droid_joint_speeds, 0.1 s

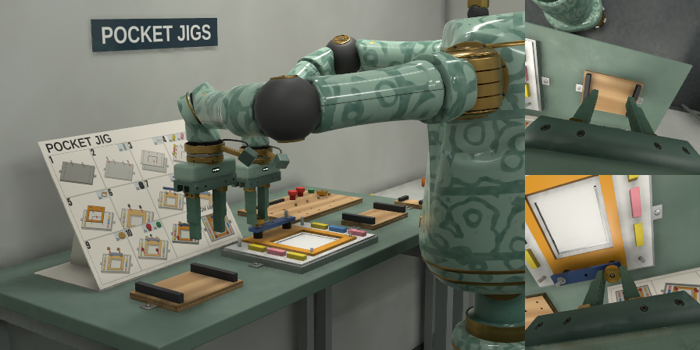R joints 102 11 -119 80 122 -76 107, 505 -53 69, 0 -1 -100, 34 94 -1, 27. L joints 91 50 -92 99 118 -103 61, 487 264 126, 0 0 -100, 35 94 0, 50. Torso joints 360. Base. Camera -39 1518 479, 31 -93 -19, -95 -32 -2

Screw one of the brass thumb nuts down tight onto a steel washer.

[0.19, -0.15, -0.33, -0.06, 0.25, 0.29, 2.00, 1.00, -0.01, 0.00, 0.00, -0.01, 0.00, 0.00, -0.02, 0.55, 0.000, 0.000, 0.000, 0.00]
